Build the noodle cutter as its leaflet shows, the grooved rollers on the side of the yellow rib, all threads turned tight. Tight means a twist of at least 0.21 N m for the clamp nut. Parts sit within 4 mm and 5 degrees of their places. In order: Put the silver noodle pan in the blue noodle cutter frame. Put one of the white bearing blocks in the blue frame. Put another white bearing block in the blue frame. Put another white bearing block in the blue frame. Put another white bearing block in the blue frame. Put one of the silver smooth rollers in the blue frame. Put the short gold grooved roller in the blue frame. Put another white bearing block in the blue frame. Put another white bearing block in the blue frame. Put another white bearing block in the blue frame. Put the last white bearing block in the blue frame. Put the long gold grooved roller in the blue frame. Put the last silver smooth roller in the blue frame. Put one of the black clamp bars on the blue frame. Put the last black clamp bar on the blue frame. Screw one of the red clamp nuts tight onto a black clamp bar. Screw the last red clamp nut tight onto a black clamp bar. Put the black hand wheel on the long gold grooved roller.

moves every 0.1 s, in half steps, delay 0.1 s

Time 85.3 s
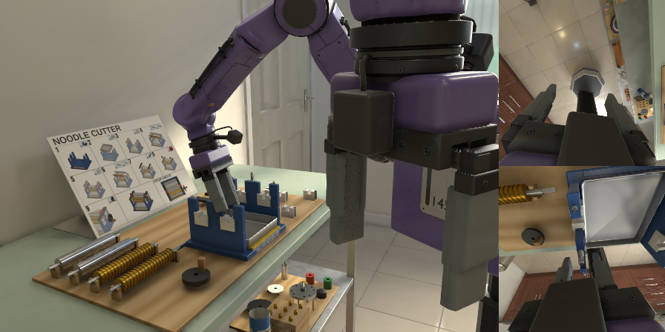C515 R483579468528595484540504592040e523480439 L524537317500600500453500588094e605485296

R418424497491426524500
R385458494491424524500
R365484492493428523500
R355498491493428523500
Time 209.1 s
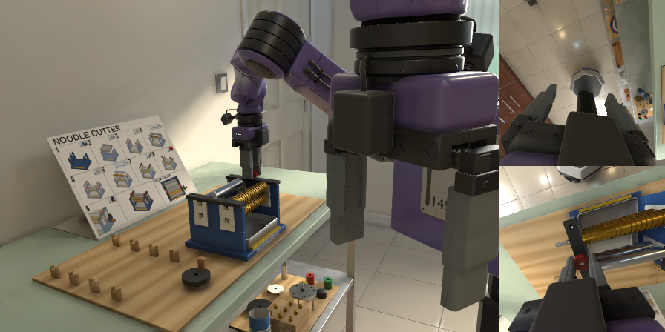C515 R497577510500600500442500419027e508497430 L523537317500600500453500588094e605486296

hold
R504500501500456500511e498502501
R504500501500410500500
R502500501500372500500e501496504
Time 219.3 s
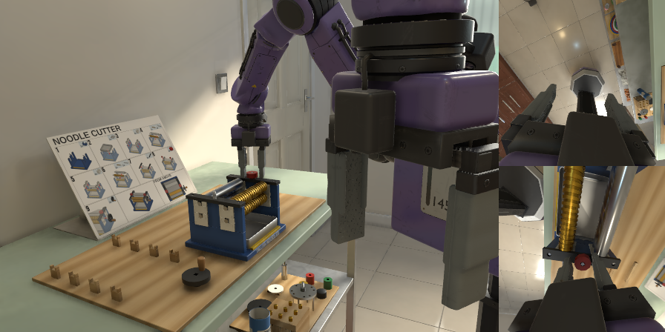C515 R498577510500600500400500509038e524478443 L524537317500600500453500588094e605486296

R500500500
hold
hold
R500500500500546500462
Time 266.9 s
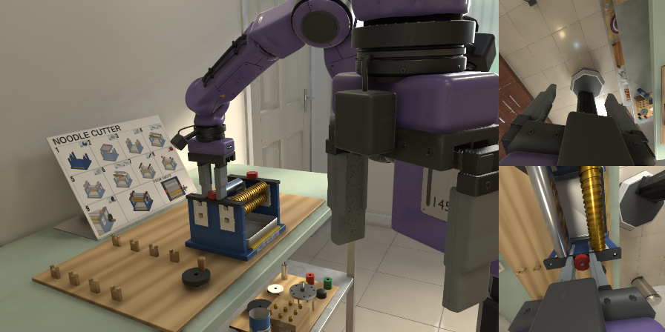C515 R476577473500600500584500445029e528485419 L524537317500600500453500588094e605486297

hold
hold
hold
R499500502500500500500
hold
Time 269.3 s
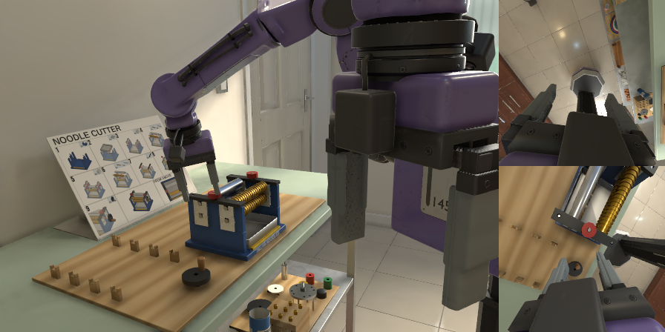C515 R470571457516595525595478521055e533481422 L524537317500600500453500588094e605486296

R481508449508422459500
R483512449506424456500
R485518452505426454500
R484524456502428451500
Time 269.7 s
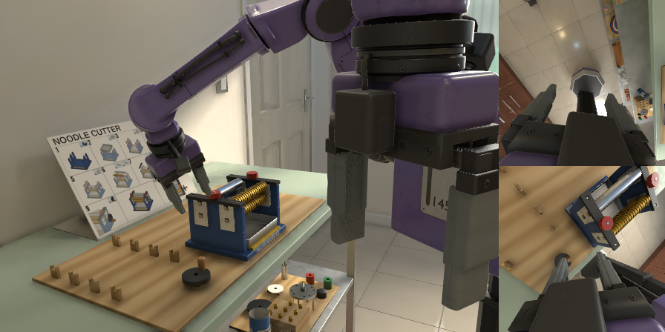C515 R467572449524589538571457556055e527484421 L524537317500600500453500588094e605486296

R485530458500428448500
R486536461499430446500
R488540463498432443500
R487542465498434441500
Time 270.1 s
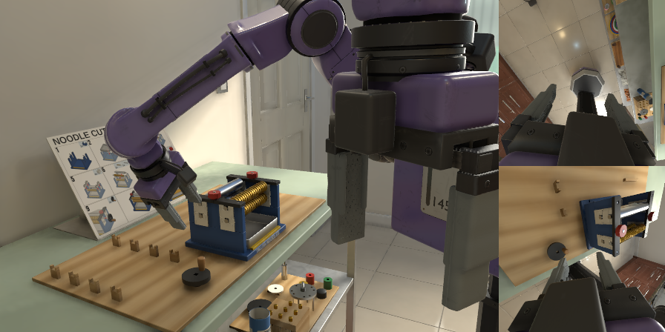C515 R465577442531581549530442576055e519491420 L524537317500600500453500588094e605486296

R487544465495436438500
R487546465495438436500
R487546465492442435500
R487546465492444433500
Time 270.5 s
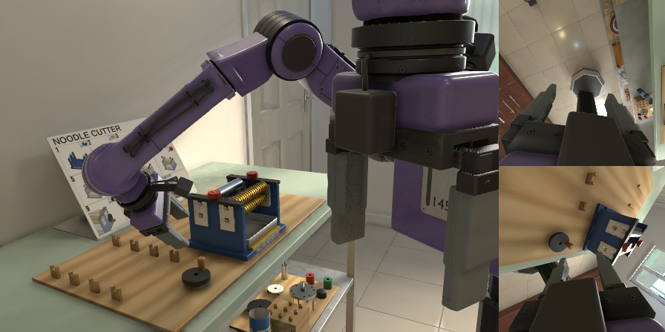C515 R463583437538571560482442580055e510502419 L524537317500600500453500588094e605486296

R489546466491446431500
R489546466489448430500
R487546465488452428500
R487546465488454428500
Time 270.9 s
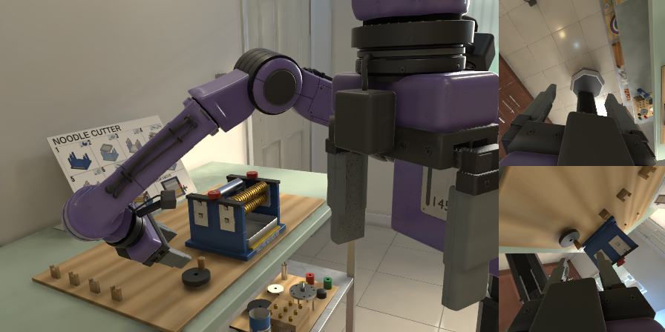C515 R461591431544559568441461571055e503517418 L524537317500600500453500588094e605486296

R491546473487458430500
R497544482489464437500
R504538499492476454500
R511530513495486474500
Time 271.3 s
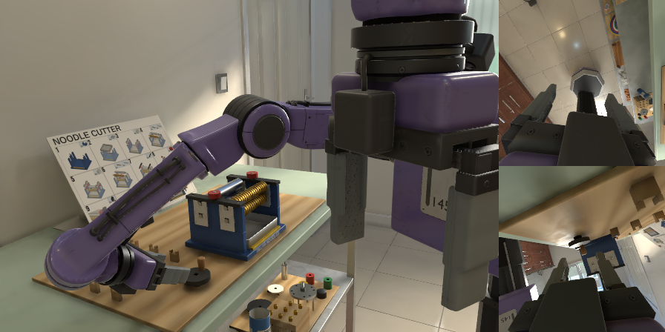C515 R459597427548546575418492557055e500533417 L524537317500600500453500588094e605486296

R512518518
R508510515
hold
hold
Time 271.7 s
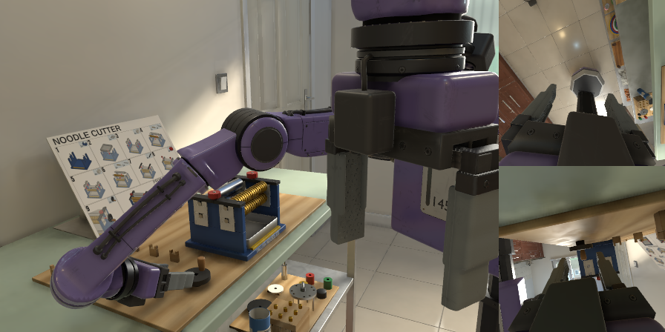C515 R461601429548544576415500553055e499533418 L524537317500600500453500588094e605486296

R502500501
hold
hold
hold
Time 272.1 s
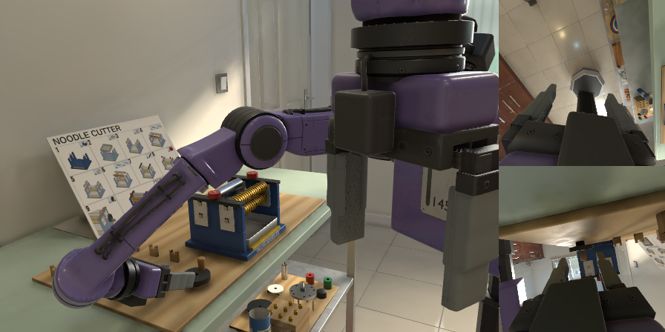C515 R461601429548544576415500553055e499533418 L524537317500600500453500588094e605486296

hold
R512508516500498500517
R522518533500496500500
R532526549500494500500
R535528554
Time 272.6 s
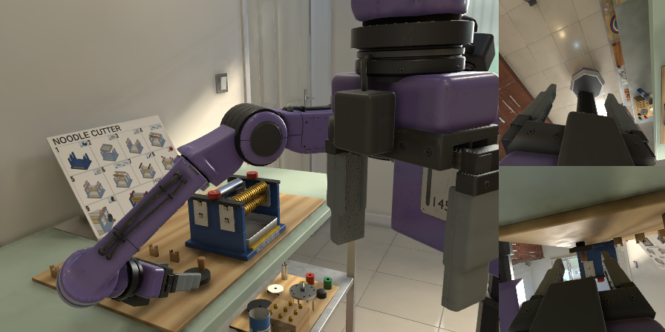C515 R463602432547544577415500553072e499529419 L524537317500600500453500588094e605486296

R533528551
R528524546
R518516530
hold
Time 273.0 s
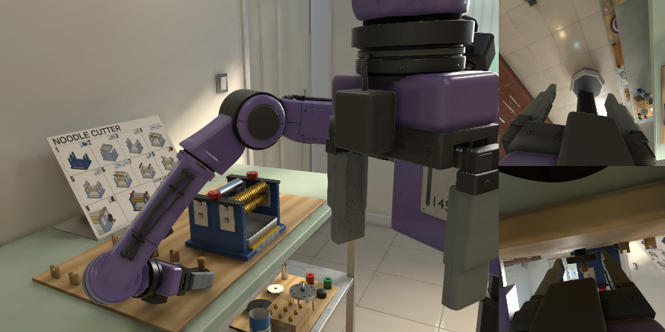C515 R468607440546544577414500551072e499525422 L524537317500600500453500588094e605486296

hold
hold
hold
R500500500500500500460
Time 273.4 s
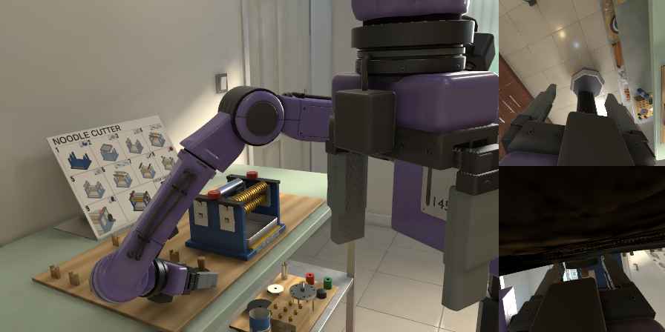C515 R469607441546544577414500551072e499524423 L524537317500600500453500588094e605486296

R500500500500500500460
R500500500500500500460
R500500500500500500490
R500500500500500500490
R500500500500500500490
R500496500
R502476501
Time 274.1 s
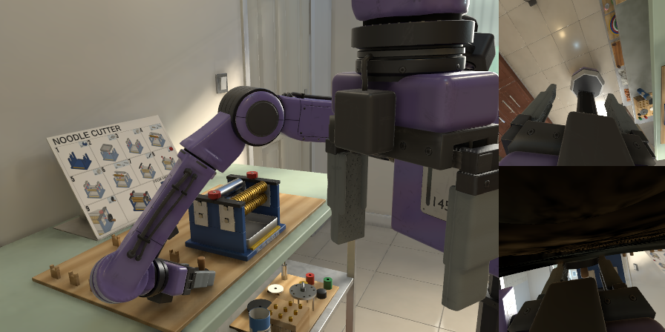C515 R469607441546544577414500551056e498524423 L524537317500600500453500588094e605486296

R503450505498500501500
R510420517488502507500
R518398532476504512500
R527386545464504517500
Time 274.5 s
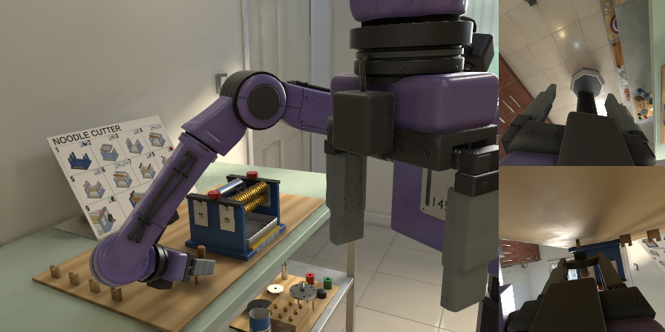C515 R470597443545549575414500551056e501512426 L523537317500600500453500588094e605486297

R531380553460504518500
R535378554455504518500
R534380556455506518500e594372642
R538390563453506520500
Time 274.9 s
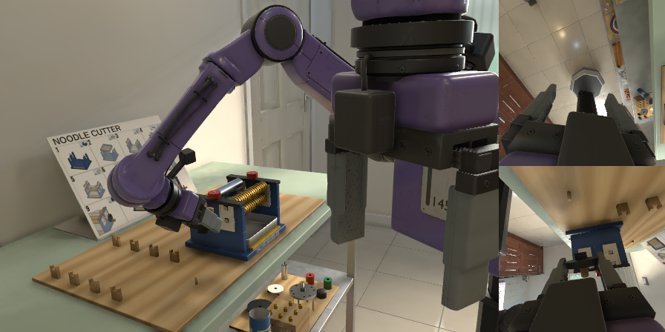C515 R474579451540569560415503553056e512488444 L524537317500600500453500588094e605486297

R542408570455506520500
R545440573460506518500
R545470569466504511500e593458583
R542492564471504508500e586454483
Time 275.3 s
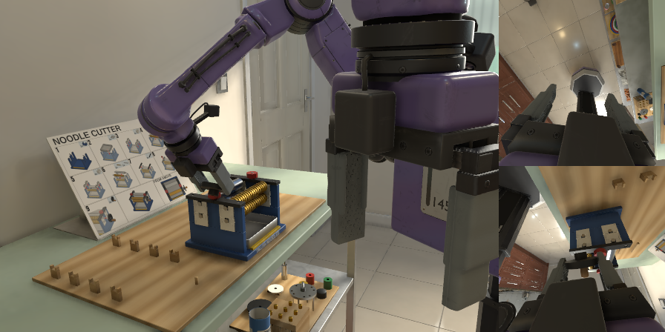C515 R481567462534585541416507554056e529477466 L524537317500600500453500588094e605486297

R543500568473504509500e585450408
R548500585466504515500e583456378
R554496601461506520500e572470394
R560494615458506523500e555482431
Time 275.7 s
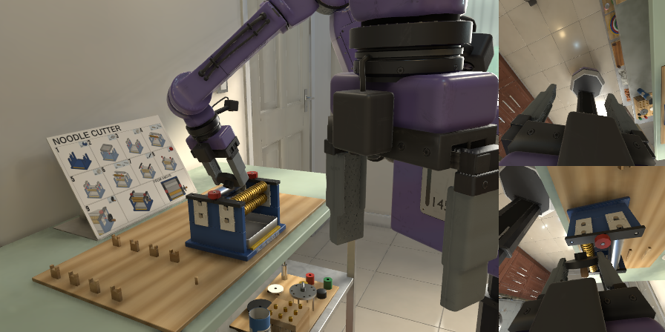C515 R489568474530592524417513555056e542470452 L523538316500600500453500588094e605486297

R563496622456506523500e534492470
R564498625456506523500e515496504
R567500623457504521500e499500533
R567498621457504521500e488504557
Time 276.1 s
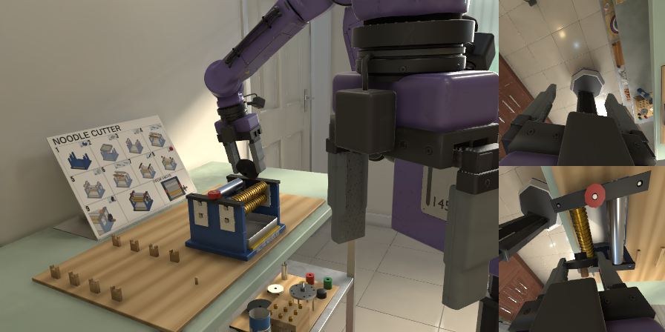C515 R499567493518598499418516555056e546469451 L524537317500600500453500588094e605486296

R570498620455504518500e478510577
R571498620455506518500e469518593
R567508615456506516500e463528606
R557528598454506516500e459540615
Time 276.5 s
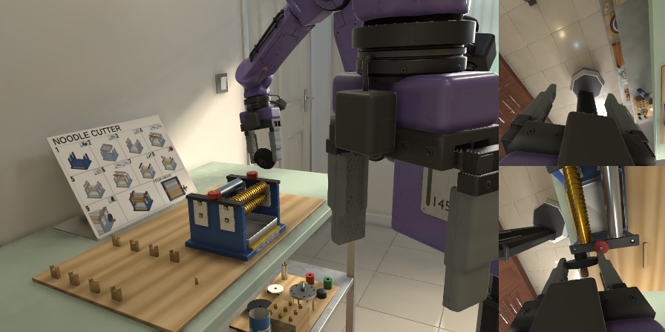C515 R509567512508596474418521553056e542471464 L524537317500600500453500588094e605486296

R542554570456504516500e451552613
R524576538463504514500e443560596
R508584515472504511500e440558570
R500572500e447546541
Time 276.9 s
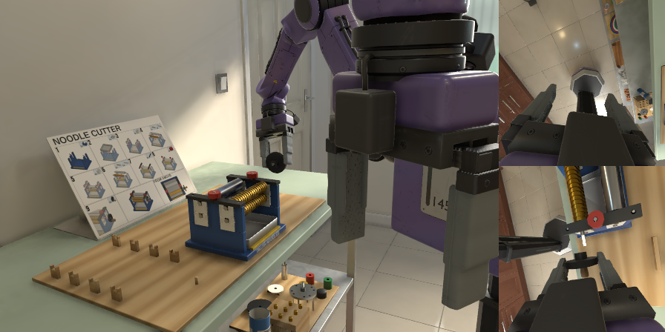C515 R515575520500589455417525550056e536477477 L524537317500600500453500588094e605486296

R497552495493502504500e459532519
R499530496e470520504
R501516496e478514498
Re485508496
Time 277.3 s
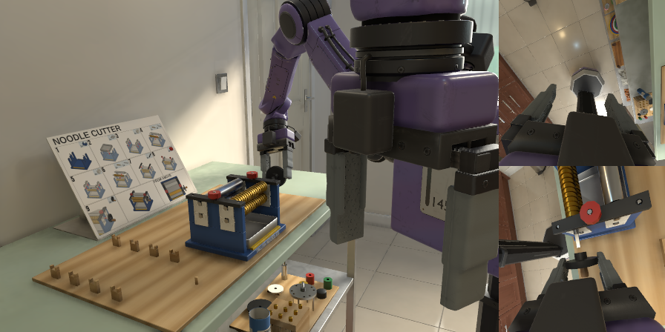C515 R514584520498587451417526549056e528484482 L524537317500600500453500588094e605486296

hold
hold
hold
hold
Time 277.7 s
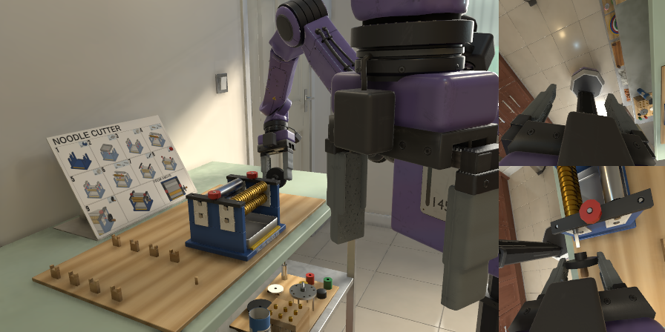C515 R514584520497587451417526549056e527484482 L524537317500600500453500588094e605486297

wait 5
R499500496498500501500
R500500494497500503500e492504498
R496500491e486504492
R495500488e479506486
R493500488e480506484
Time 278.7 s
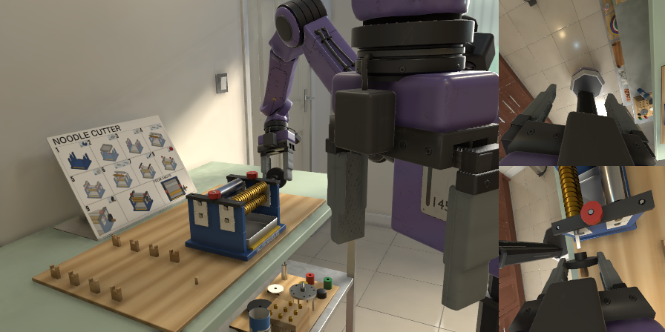C515 R514584519496586449417525549056e526485481 L524537317500600500453500588094e605486297

R494500486e478506481
R494498486e480506482
R494498486e480506482
R493500488e480506482
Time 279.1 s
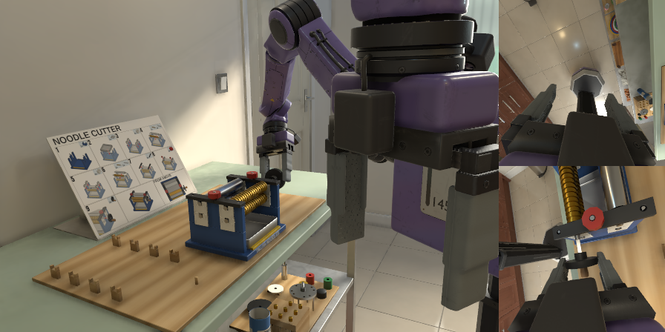C515 R513584517496586449417525549056e523485479 L524537317500600500453500588094e605486297

R493500488e480508482
R493500488e480508482
R494500486e482506482
R492498485e487504486
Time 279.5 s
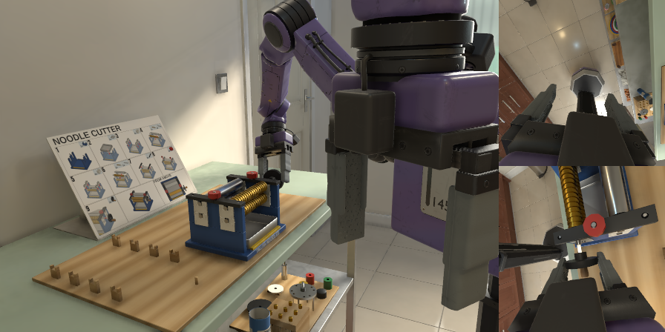C515 R512584515496586449417525549056e519486475 L524537317500600500453500588094e605486297

R491500487
R491500487
R495500488
hold
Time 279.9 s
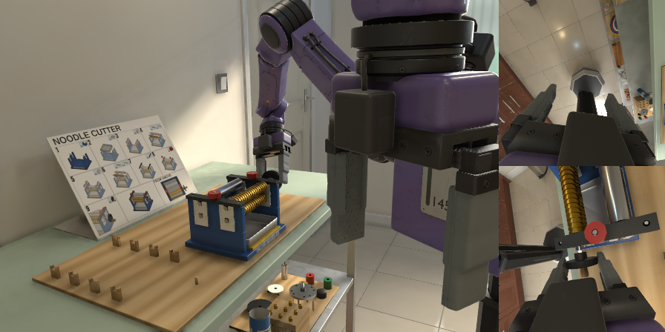C515 R510584513496586449416525549056e518486473 L524537317500600500453500588094e605486296

R499498496
hold
hold
hold
R498500499500500500520
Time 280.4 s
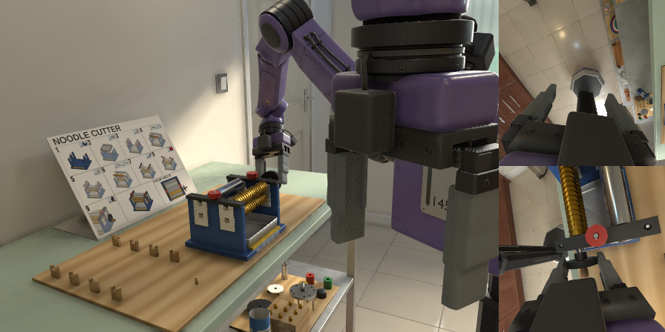C515 R510584512496586449417525549056e518486473 L524537317500600500453500588094e605486296

hold
R500500500
hold
R502498501
R501482502
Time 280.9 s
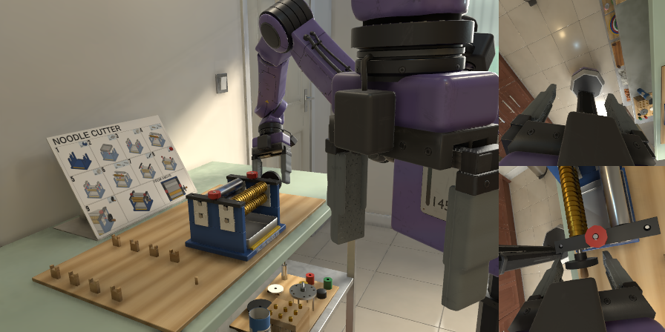C515 R510584512496586449417525549076e518486473 L524537317500600500453500588094e605486296

R501460504502500501500
R502430509513500499500
R502408513523500498500e517468428
R502396515534500497500e515468404
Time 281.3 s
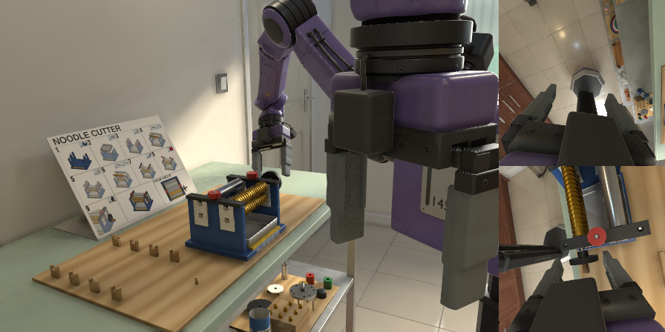C515 R510575514496589454417523550076e521482468 L524537317500600500453500588094e605486297

R500396515538500497500e513476398
R501412511536498498500e511484410
R500432508528498498500
R500458506517500499500
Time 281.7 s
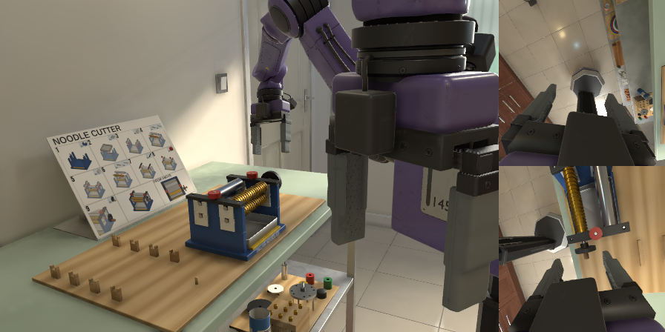C515 R510561515498596472417514554076e523479453 L524537317500600500453500588094e605486297

hold
R501490502504500499500
hold
R500498500
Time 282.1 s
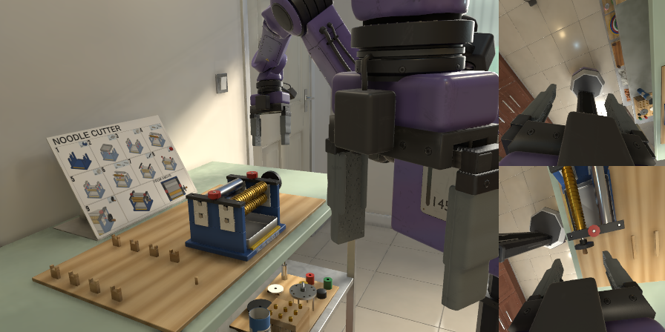C515 R510558516498597476417512554076e523479450 L524537317500600500453500588094e605486297

hold
hold
hold
hold
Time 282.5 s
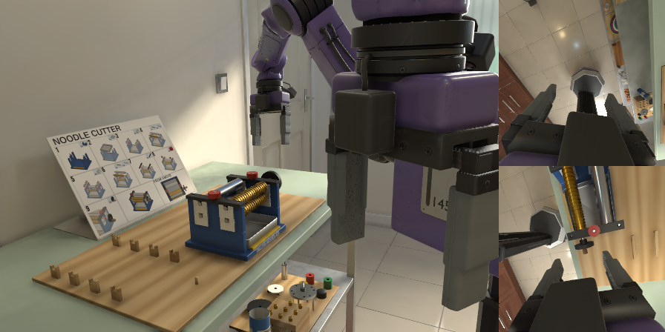C515 R510558516498597476417512554076e523479450 L524537317500600500453500588094e605486297

hold
hold
hold
hold
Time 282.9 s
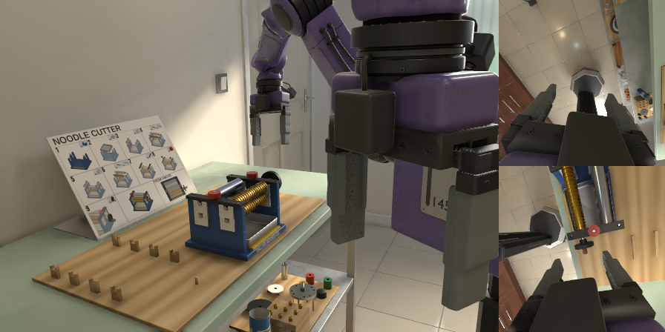C515 R510558516498597476417512554076e523479450 L524537317500600500453500588094e605486296

done
